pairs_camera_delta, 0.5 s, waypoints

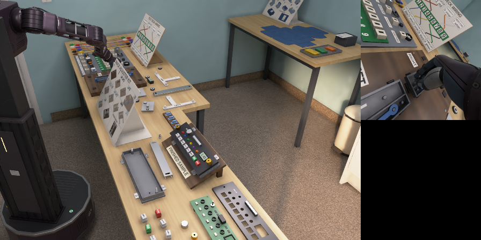R -417 -321 2061, 4 81 59, 59 -49 64, 1, tips 13 33 104, 21 45 106, 5 48 105, -8 33 49, -17 32 45. Base. Camera 1707, 0 -83 -55

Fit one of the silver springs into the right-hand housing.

position x=+7 y=+5 z=-9 rotation rx=+0.1 ry=+0.1 rz=-0.1 grip=-1 thumb thumb_x=+1 thumb_y=+9 thumb_z=-3 index index_x=-1 index_y=-4 index_z=-1 middle middle_x=+0 middle_y=-5 middle_z=-2 ring ring_x=+0 ring_y=+0 ring_z=+0 little little_x=+1 little_y=+0 little_z=+0 | base forward=+0 left=+0 turn_left=+0.0
